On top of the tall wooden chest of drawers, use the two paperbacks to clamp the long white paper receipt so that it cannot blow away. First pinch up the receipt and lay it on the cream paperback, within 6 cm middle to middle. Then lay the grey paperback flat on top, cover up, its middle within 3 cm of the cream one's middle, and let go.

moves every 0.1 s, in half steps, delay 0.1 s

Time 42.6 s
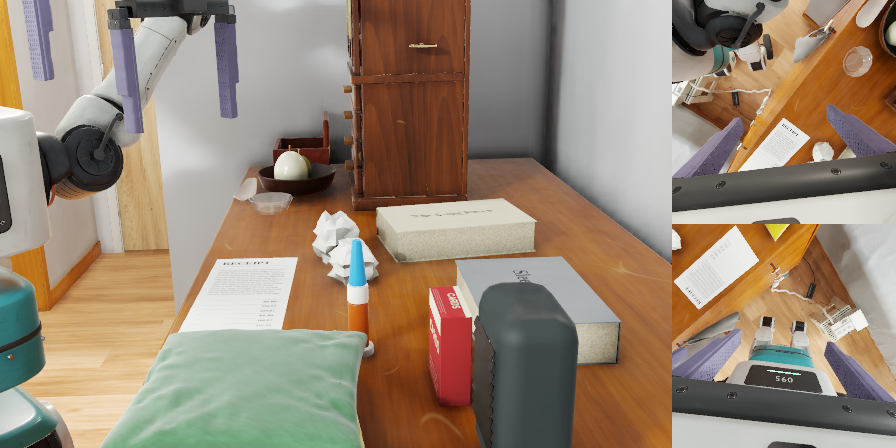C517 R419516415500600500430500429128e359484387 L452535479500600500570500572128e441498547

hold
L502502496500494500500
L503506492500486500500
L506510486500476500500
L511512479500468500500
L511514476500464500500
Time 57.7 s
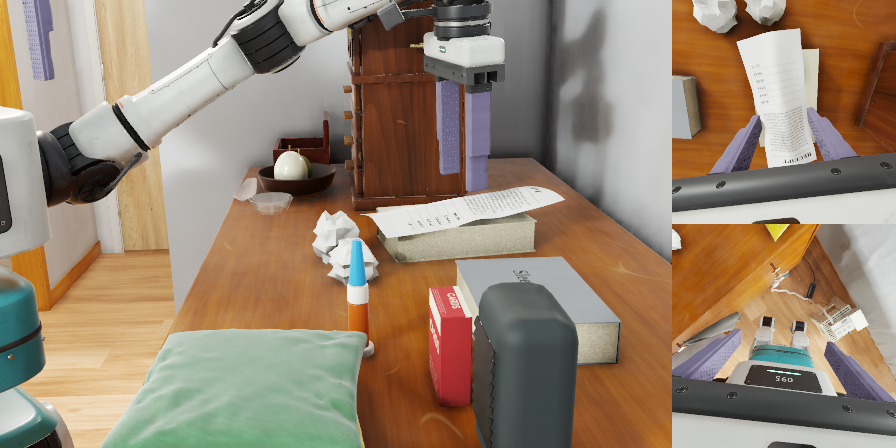C517 R419516415500600500430500429128e359484387 L538553474503600505472496596070e477511511

L505490449486468499527
L507504448484464501500
L505506446484464503509
L505506446484464503500
L505506446484466503507
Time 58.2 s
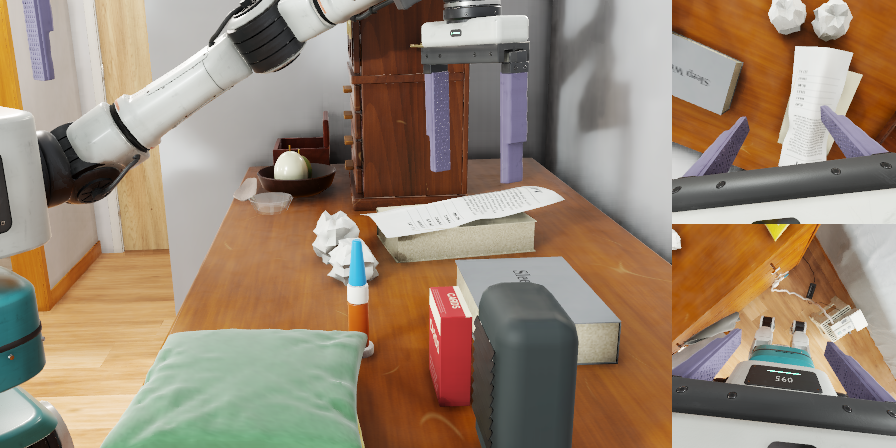C517 R419516415500600500430500429128e359484387 L540550460502600493444507582110e478509502

L507508448484466503500
L505510446484466506511
L505510446484466506500
L505510446484466506500
L504510448484466509500
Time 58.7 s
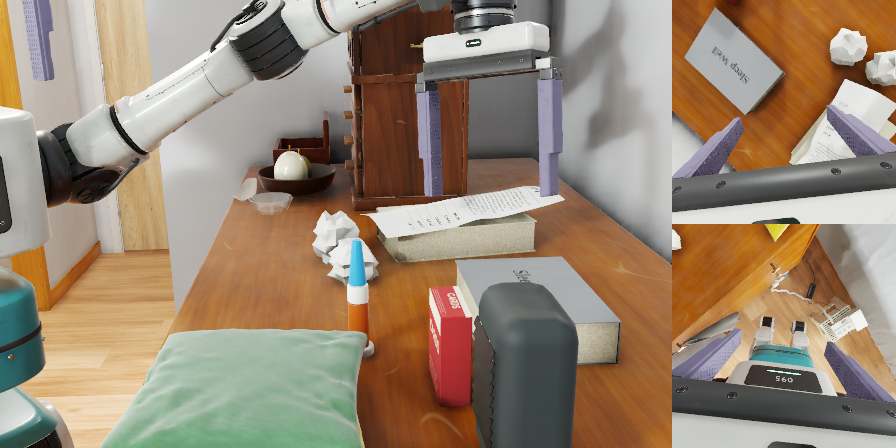C517 R419516415500600500430500429128e359484387 L541553446502598479420514558128e479511497

L507510448484466509500
L507512448484466509500
L505512446484466512500
L505512446484468512500
L507512448484468512500
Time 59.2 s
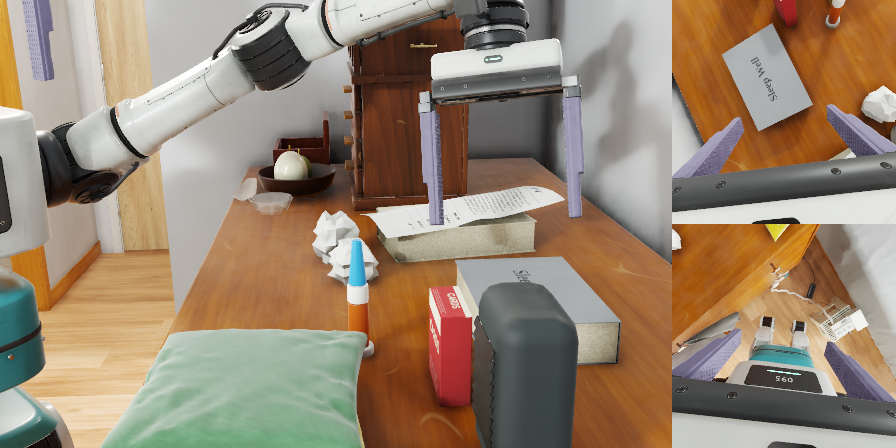C517 R419516415500600500430500429128e359484387 L543556430501593464403510524128e480515491

L505514449485468513500
L505512452485472513500
L505510461488478511500
L503506473491484508500
L501502486496492504500
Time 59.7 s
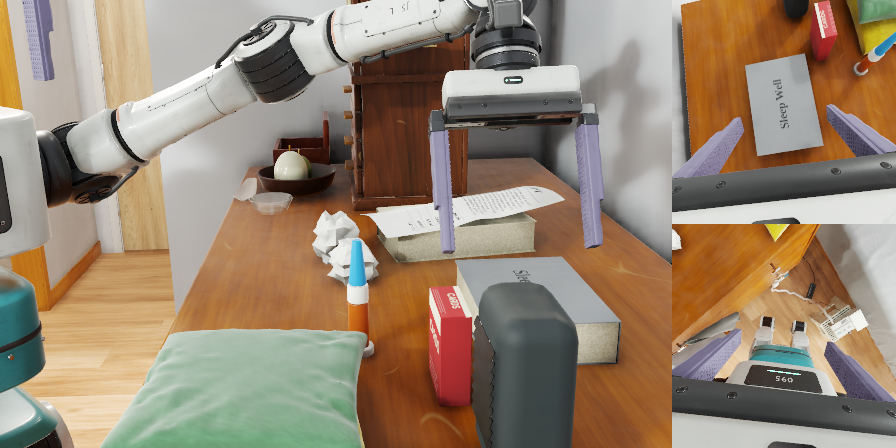C517 R419516415500600500430500429128e359484387 L544559419501589454400500500128e481518488

hold
hold
hold
L502518490
L502536479
L501548475
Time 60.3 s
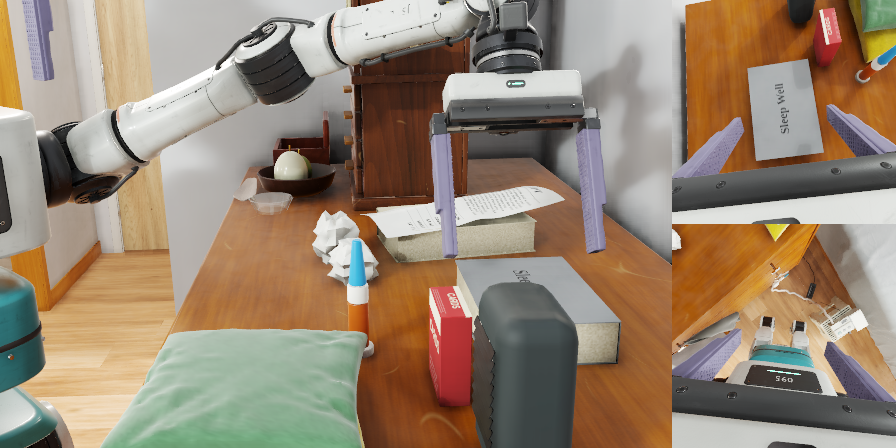C517 R419516415500600500430500429128e359484387 L544560418501589454400500499128e482519487

L501548475e509524498
L500542476
L502536479
L501522486
hold
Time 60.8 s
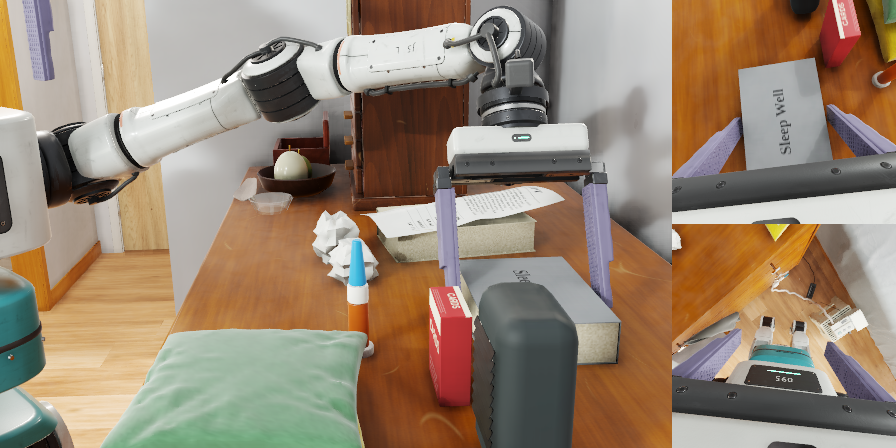C517 R419516415500600500430500429128e359484387 L544573410500589454400500499128e483524485

hold
L501500501500500500467
L500500500
hold
hold
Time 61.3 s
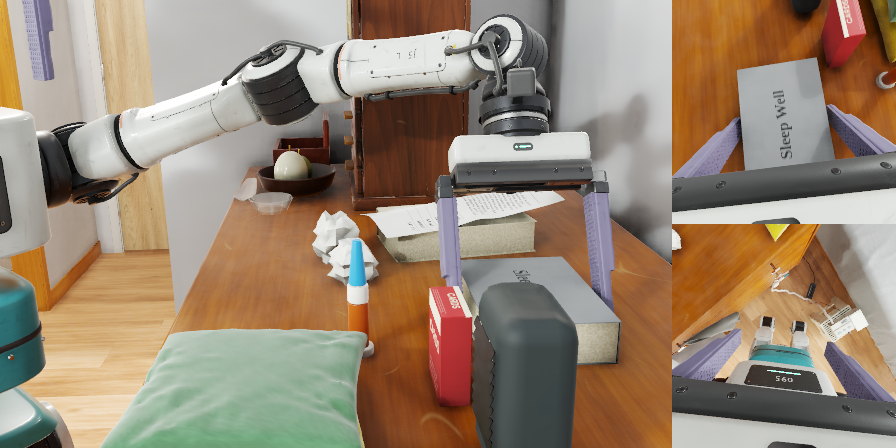C517 R419516415500600500430500429128e359484387 L544573410500589454400500499117e483524485

hold
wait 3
L499476501499494501500
L497450506498488504500
L494424511498480507500
L493414519498472507500
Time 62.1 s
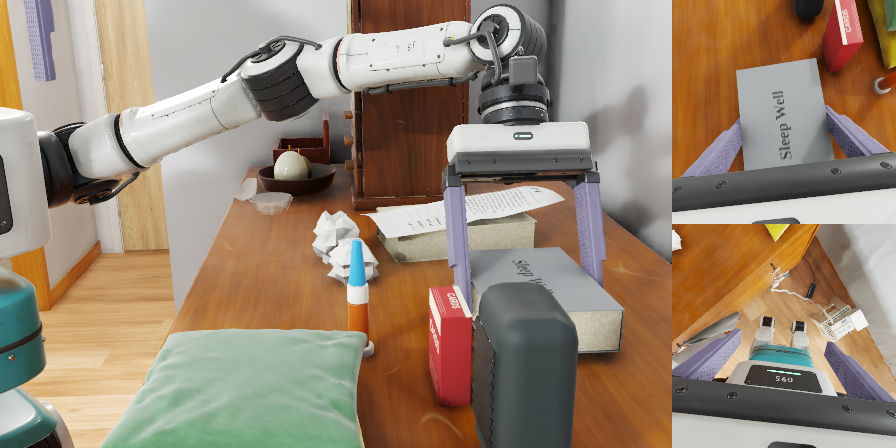C517 R419516415500600500430500429128e359484387 L544567411501588453400497493112e482521485

L493432531503468506500
L494460544505466506500
L495482548507466505500
L495490551507466505500
L493494552507466505500
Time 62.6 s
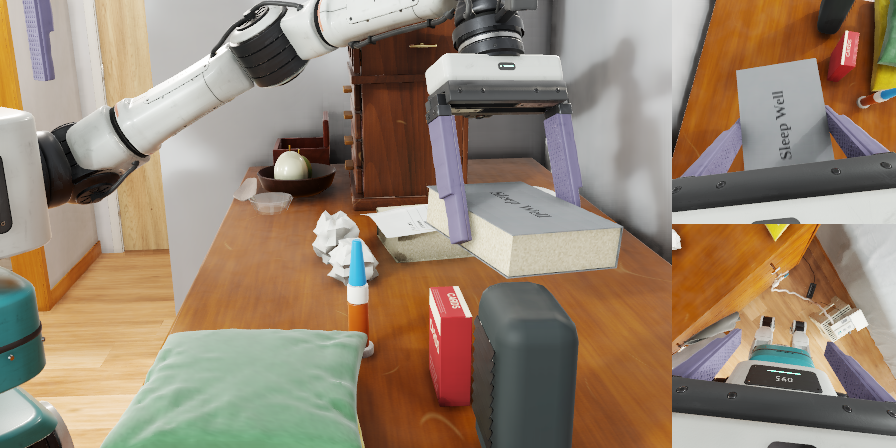C517 R419516415500600500430500429128e359484387 L543555420510590458407494465112e479512494

L493494552506466503500
L493494552506466500500e489486550
L495492551506466500500e488488543
L495492551504466502500
L493492552504464502500
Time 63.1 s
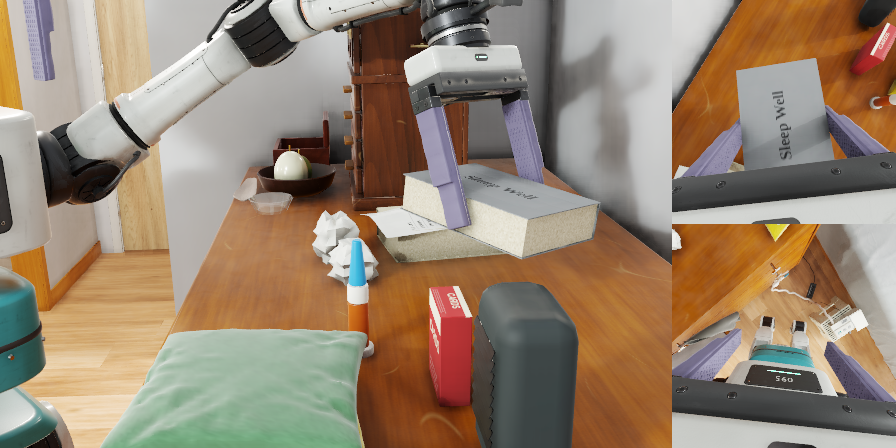C517 R419516415500600500430500429128e359484387 L541554434521593468423495436112e476507508

L493492552506464500500
L495492554504464499500
L493492552503466497500
L493492552503466497500
L493492552503464497500
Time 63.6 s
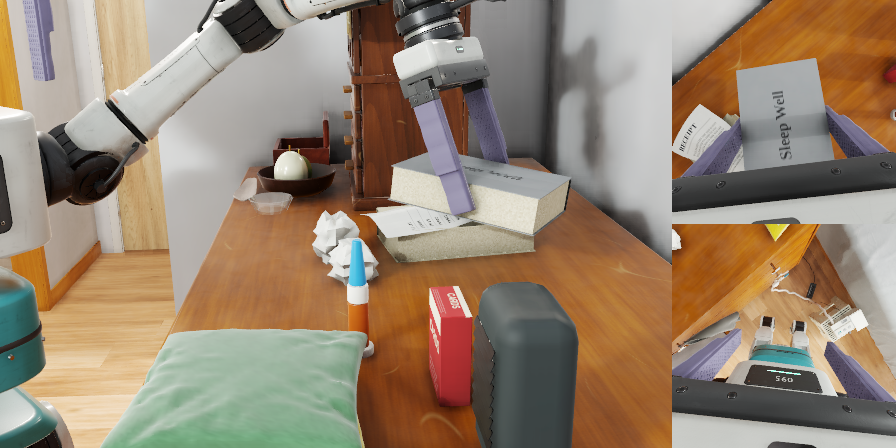C517 R419516415500600500430500429128e359484387 L540553449531593481452498412112e469502518

L493492552503464497500
L493492552502466496500
L495492551500466494500
L495492551500464494500
L493492552500464494500
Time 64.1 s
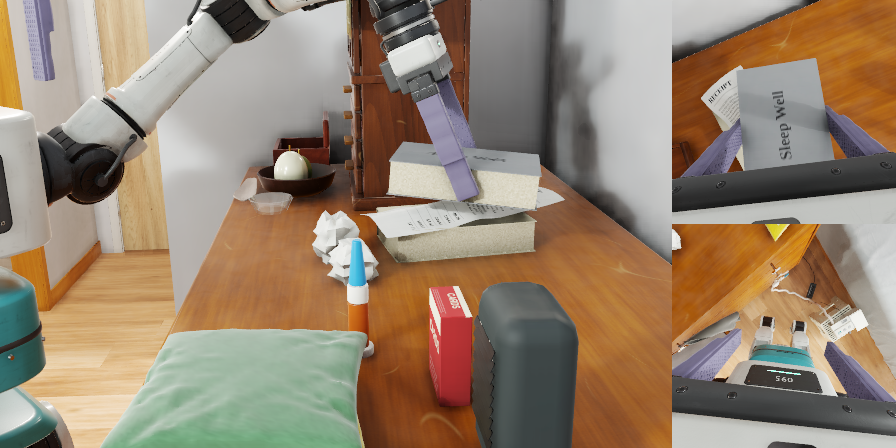C517 R419516415500600500430500429128e359484387 L539552464539592494484500401112e464499525

L493490549500466492500e483496523
L493490546500470492500
L495492537499476493500
L496494525499484496500
L496496514500492497500
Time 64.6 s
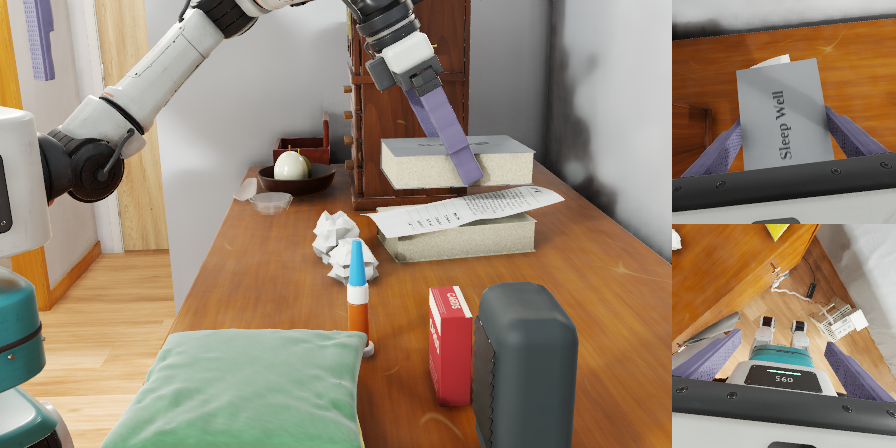C517 R419516415500600500430500429128e359484387 L538551475545589505512500401112e460499531

hold
hold
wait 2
L499496499
L497496497
hold
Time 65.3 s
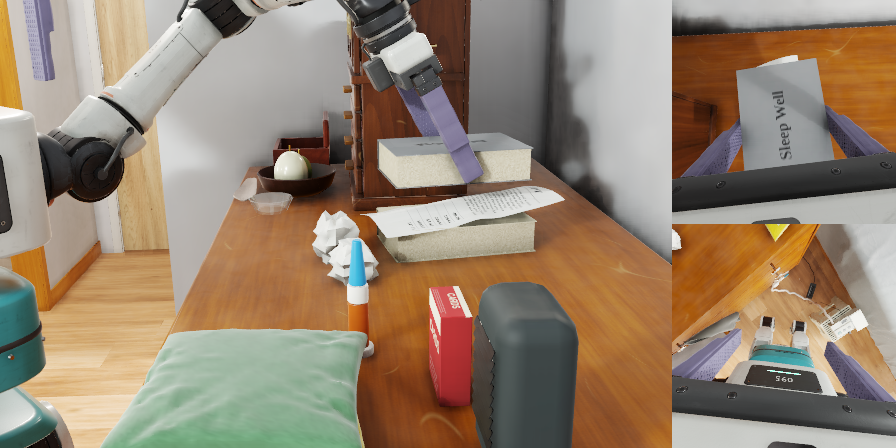C517 R419516415500600500430500429128e359484387 L537551476546589506514500401112e460498531

hold
hold
L499514501
L499532501
L500544500
L499544499
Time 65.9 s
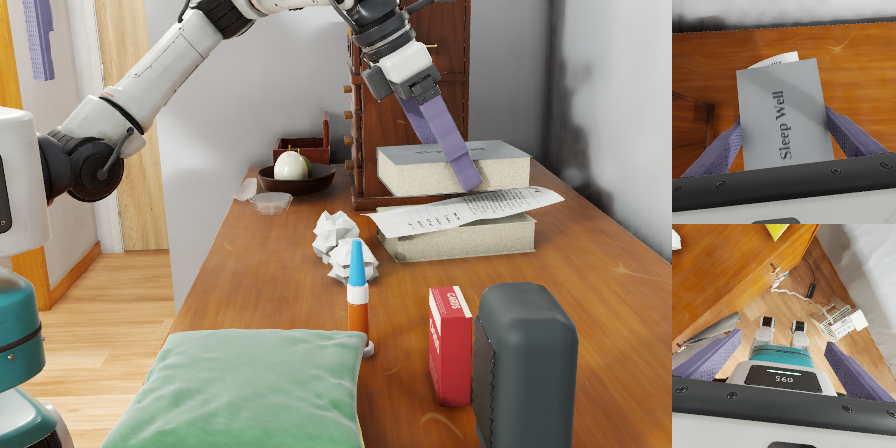C517 R419516415500600500430500429128e359484387 L537554476546589506514500401112e460499532

L497536500
L497524500
L497512500
hold
hold
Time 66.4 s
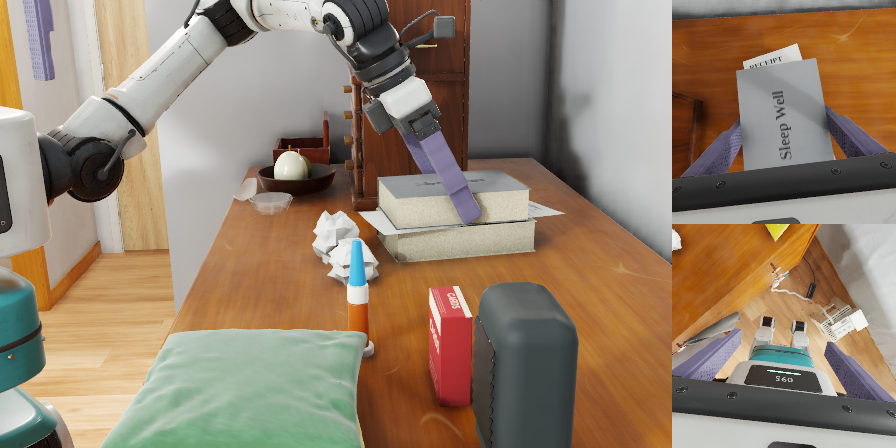C517 R419516415500600500430500429128e359484387 L537563476546589506514500401112e462502533

L500496500
hold
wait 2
L500498500500498500516
hold
L499498499500500500500
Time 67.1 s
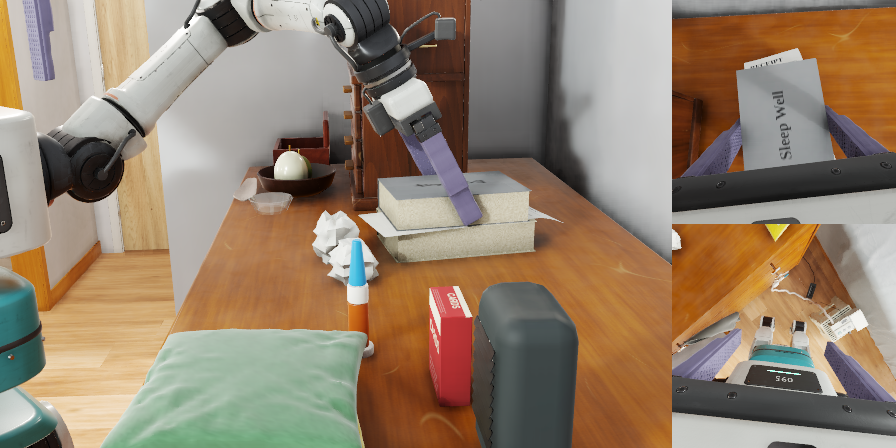C517 R419516415500600500430500429128e359484387 L537564476546589507515500401112e462502533

hold
L496498501
L489480499
L476458497
L466440495
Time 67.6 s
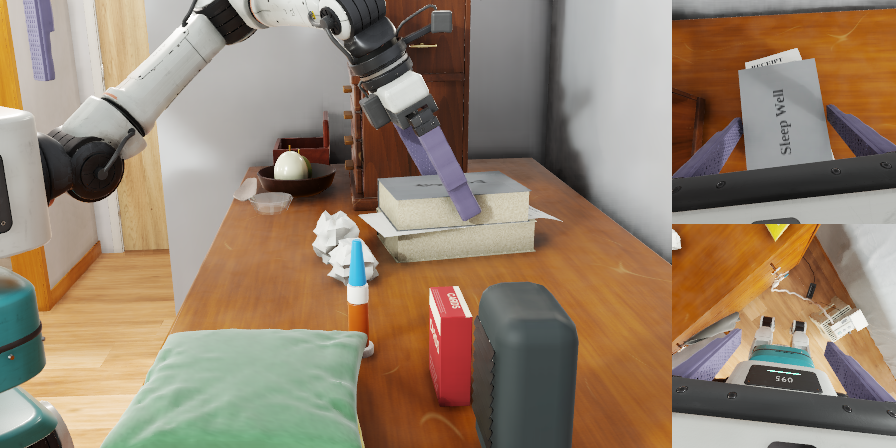C517 R419516415500600500430500429128e359484387 L536560476546589507515500401128e461501533

L459432497
L449424500
L442424504
L447438504
L464458502e490496507
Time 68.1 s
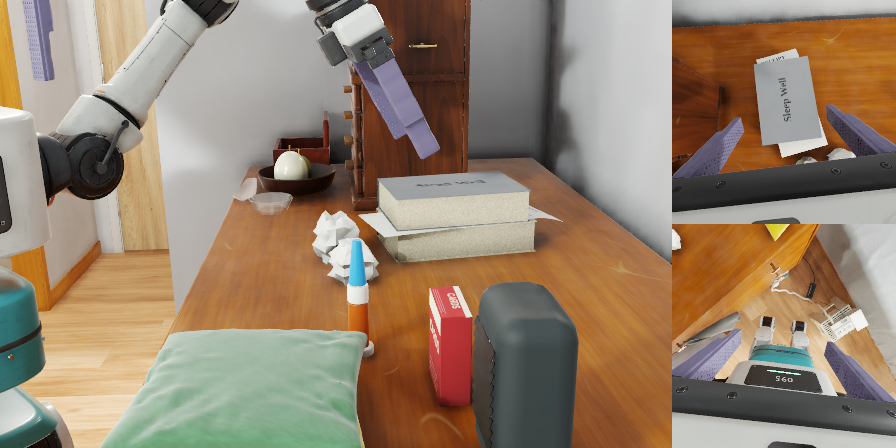C517 R419516415500600500430500429128e359484387 L521539476546588506514500401128e451494535

L483480502e504504504
hold
L500500500
hold
hold
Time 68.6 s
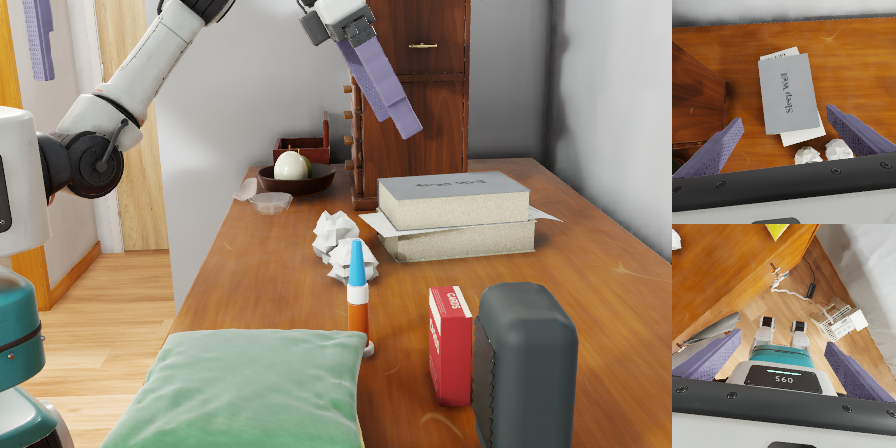C517 R419516415500600500430500429128e359484387 L519537476546589507515500401128e452494535

hold
hold
hold
hold
hold
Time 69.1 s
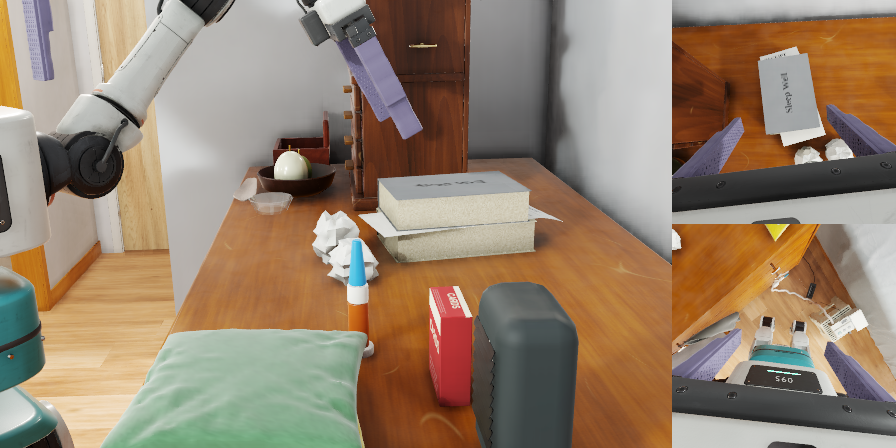C517 R419516415500600500430500429128e359484387 L519537476546589507515500401128e452494535

hold
hold
hold
hold
hold
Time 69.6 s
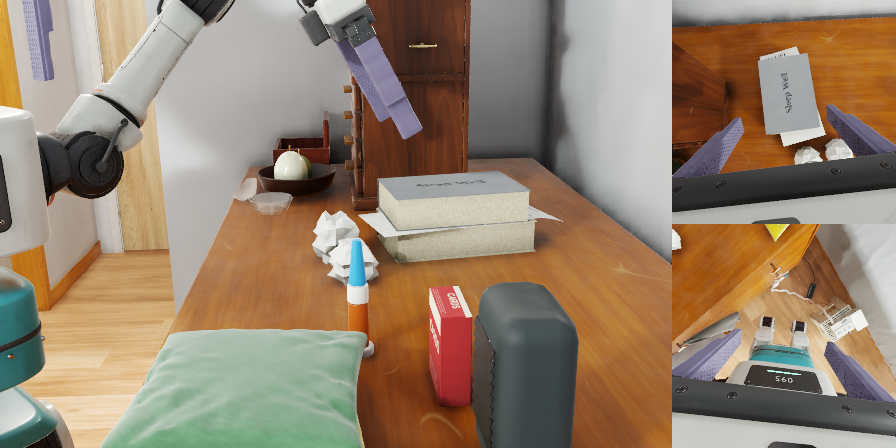C517 R419516415500600500430500429128e359484387 L519537476546589507515500401128e452494535

done
